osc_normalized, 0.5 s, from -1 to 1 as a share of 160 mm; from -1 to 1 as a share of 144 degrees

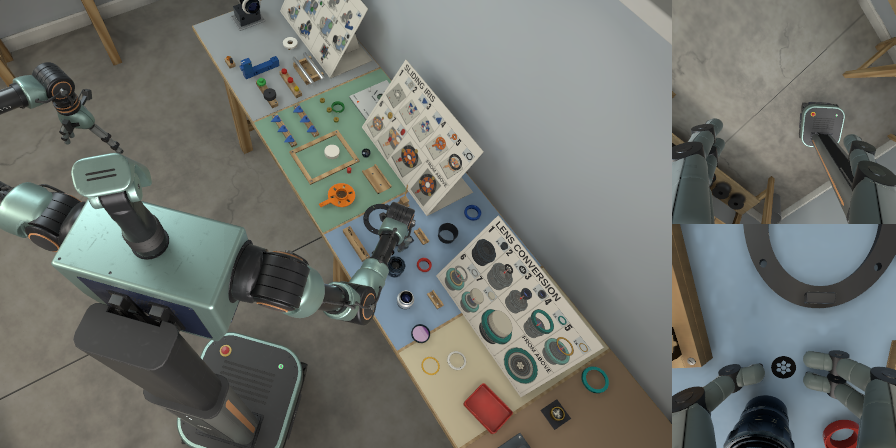R 470 -430 -1, 0 0 -100, 71 -70 0, 36, tips 0 -27 129, 12 26 130, -12 26 130. L 395 423 357, 0 0 -100, 0 -100 0, 126, tips 0 75 145, 12 -74 147, -12 -74 147. Base. Camera -267 -429 1535, 45 11 -88, 27 -96 1

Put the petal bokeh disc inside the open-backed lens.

[0.000, 0.000, 0.000, 0.000, 0.000, 0.000, 0.64, 0.000, 0.038, 0.000, 0.000, -0.049, 0.005, 0.000, -0.045, 0.004, 0.000, 0.000, 0.000, 0.000, 0.000, 0.000, -1.00, 0.000, 0.000, 0.000, 0.000, 0.000, 0.000, 0.000, 0.000, 0.000, 0.000, 0.000, 0.000]
